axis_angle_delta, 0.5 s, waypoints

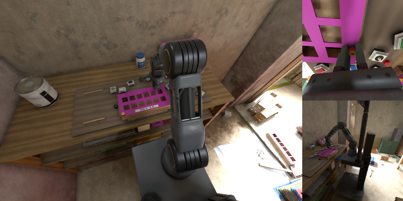R 516 -47 78, 0 0 -100, 97 24 0, 17. Base. Camera 9 145 677, 55 -17 -82, -30 -96 0

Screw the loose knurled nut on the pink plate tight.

position: 0.0 0.0 0.0; rotation: 0.00 0.01 -1.00 66.2; gripper: 0.0
base: 0.0 0.0 0.0
